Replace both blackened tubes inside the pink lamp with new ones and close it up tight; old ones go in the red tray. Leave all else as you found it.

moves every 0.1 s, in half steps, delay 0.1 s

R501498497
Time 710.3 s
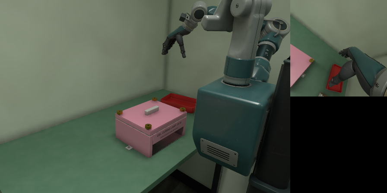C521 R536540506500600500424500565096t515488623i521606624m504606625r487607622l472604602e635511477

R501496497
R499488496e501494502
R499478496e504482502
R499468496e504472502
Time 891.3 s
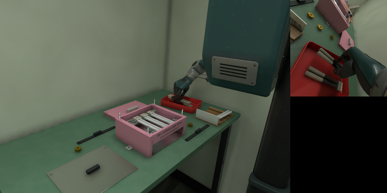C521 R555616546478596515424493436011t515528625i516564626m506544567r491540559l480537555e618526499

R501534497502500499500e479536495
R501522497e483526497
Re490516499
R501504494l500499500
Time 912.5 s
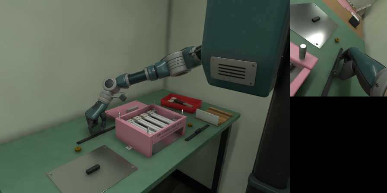C521 R448624459500600500431500428020t515522624i515571625m506543566r490540559l480537555e538547474

R503476498
R507458500
R514442500e520470540
R529426504e534462554
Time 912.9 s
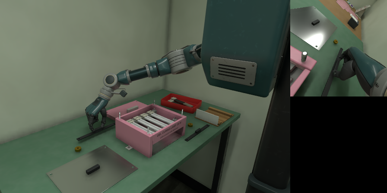C521 R449617459500600501431500428020t515522624i515571625m506543566r490540559l480537555e540545477

R547418509e551460562
R562422514e563464561
R569430514e568466555
R576438516497502499500e574468549
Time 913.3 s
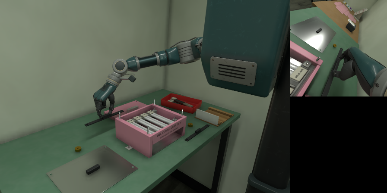C521 R460601462500600501431501428020t515522624i515571625m506543566r490540559l480537555e551536490

R582444517
R586454517
R589462517
R593474520
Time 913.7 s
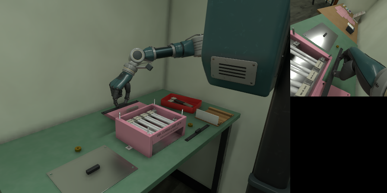C521 R480588467499600500430500428020t515522624i515571625m506543566r490540559l480537555e574528502

R591486521500500500500
R575504515
R554522509e548494504
R527536504e523506499
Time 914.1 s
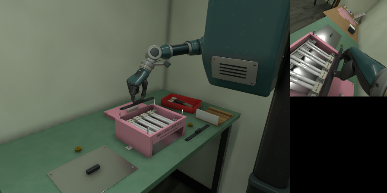C521 R496588470499600500430499429020t515522624i515571625m506543566r490540559l480537555e588527504

R508538502e507514496
R501526497
hold
R502500496
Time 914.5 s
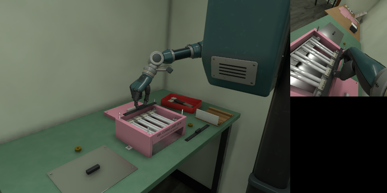C521 R498594471499600500430500428020t515522624i515571625m506543566r490540559l480537555e591528503

hold
hold
hold
R498502497
R497506495499500498500
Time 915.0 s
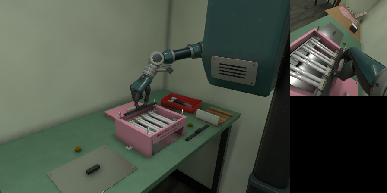C521 R498595471499600500430500428020t515522624i515571625m506543566r490540559l480537555e591528503

R497508495
R498510497
R501510497
R501510497
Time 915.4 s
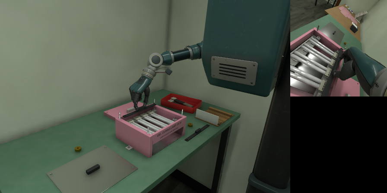C521 R497597471500600499430500428020t515522624i515571625m506543566r490540559l480537555e590529503

R501508497
R499510496
R499510496
R501510497
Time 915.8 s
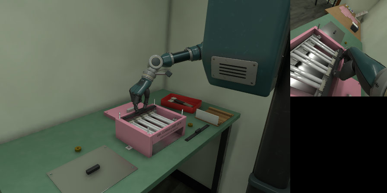C521 R497599471500600500430500428020t515522624i515571625m506543566r490540559l480537555e590531502

R501510497
R501510497
R501510497
R501508497
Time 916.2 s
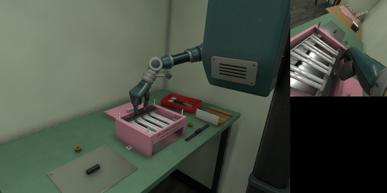C521 R497602471500600500430500428020t515522624i515571625m506543566r490540559l480537555e589532502

R501508497
R501510497
R501508497
hold
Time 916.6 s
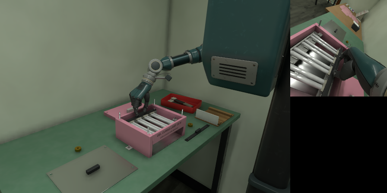C521 R497604471500600500430500428020t515522624i515571625m506543566r490540559l480537555e589533502

R501502497
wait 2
Rt501508499i501492499
R501500497t500499500i500499500
R501498497i500501500
Rt500499500i500501500
R501498497t500499500i500502500
R501494497t500497500i500503500
R501486497t500491500i500508500m500500503r500500502l500500501
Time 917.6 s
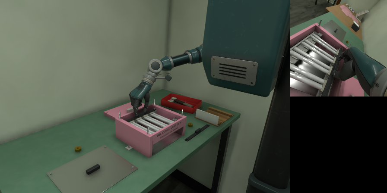C521 R498603471500600500430500428025t515519624i515574626m506543566r490540559l480537555e589533502

R499478496t500493500m500500506r500500503
R498472497t500496500m500500506r500500504l500501504
R499468498m500500505r500500504
R501468497499500498500l500501502
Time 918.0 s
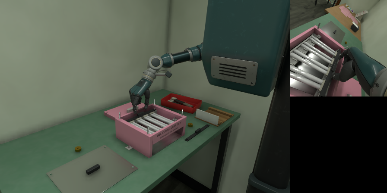C521 R497598471500600500430500428035t515512624i515581626m506543572r490540564l479538558e590530503

R505470497r500500502
R519462497l500501501e520476508
R538456496r500500501
R564456495
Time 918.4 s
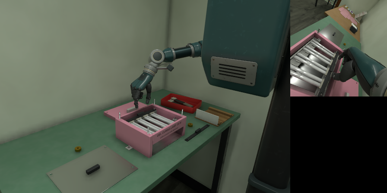C521 R501590471500600499430500428035t515512624i515581626m506543574r490540566l479539560e594526504

R588460494m500500501
R599468493
R602478494
R602488494
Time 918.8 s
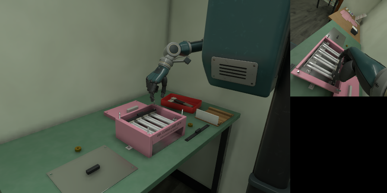C521 R522583470500600500430500428035t515512624i515581626m506543574r490540566l479539560e615519502

R602496494
R602506494
R600518495
R596532493
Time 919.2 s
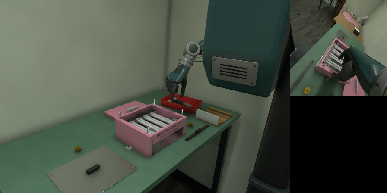C521 R544584469500600500430500428035t515512624i515581626m506543574r490540566l479539560e635510494

R590544495
R579560495502500499500
R567576496
R551588497
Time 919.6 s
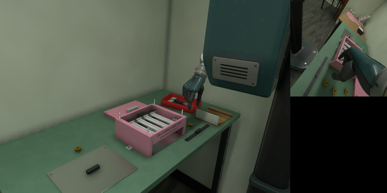C521 R562597469501600500430500428035t515512624i515581626m506543574r490540566l479539560e644505488

R535592495
R519580497
R508560497
R502532496
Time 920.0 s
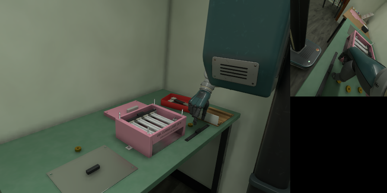C521 R567614469501600500430500428035t515512624i515581626m506543574r490540566l479539560e640510490

hold
hold
hold
hold
hold
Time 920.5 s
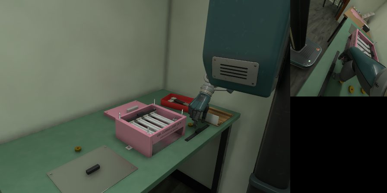C521 R567615468501600500430500428035t515512624i515581626m506543574r490540566l479539560e640511491

R496498498
hold
hold
hold
R502520499
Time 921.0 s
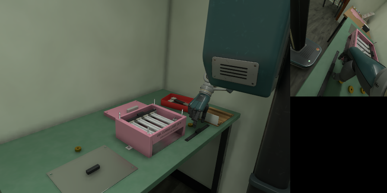C521 R567615468501600500430500428035t515512624i515581626m506543574r490540566l479539560e640511491

R504540502501500502500
R503542501
R502532499e484514508
R501518497
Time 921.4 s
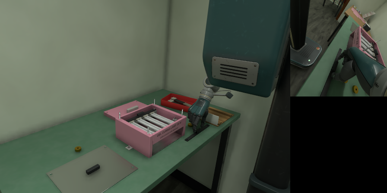C521 R568623469500600500430500428035t515512624i515581626m506543574r490540566l479539560e637515492

hold
hold
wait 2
Rt500503500i500497500
Rt500505500i500495500
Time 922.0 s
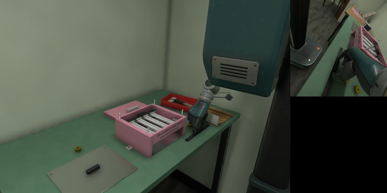C521 R568624469500600500430500428035t515512624i515581626m506543574r490540566l479539560e636516492

Rt500505500
Rt500504500i500495500
Rt500504500i500494500
Ri500494500
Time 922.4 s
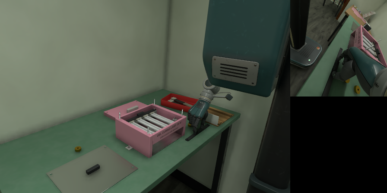C521 R568624469500600500430500428027t515517624i515576626m506543574r490540566l479539560e636516492

Rt500499500i500494500
Ri500493500
Ri500493500
Ri500493500
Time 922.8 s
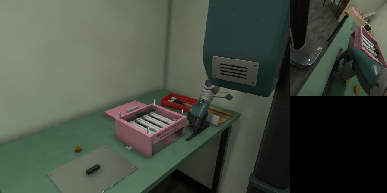C521 R568624469500600500430500428025t515516624i515570626m506543574r490540566l479539560e636516492

Rt501506500i501495499
Rt501514498i502491497m500500498r500500498l500500498
Rt501520496i502486495m500500497r500500497l501500497
Ri502485495m500500497
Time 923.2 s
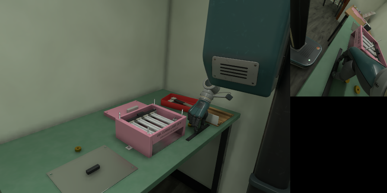C521 R568624469500600500430500428024t515517625i515567626m506543574r490540565l479539559e636516492

Ri502483496m500500497r500500497l501501497
Rt501517497i502483495m500500497r500500497
Rm500500497l500500498
Rm500500497r500500497l500500498
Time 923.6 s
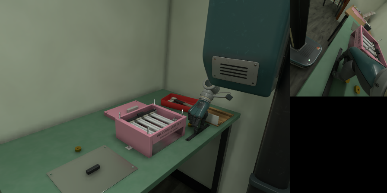C521 R568624469500600500430500428022t515518624i515568625m506543569r490540561l479540555e636516492

hold
Rm500500497r500501498l501499500
Rm500500498
hold
Rl501499500
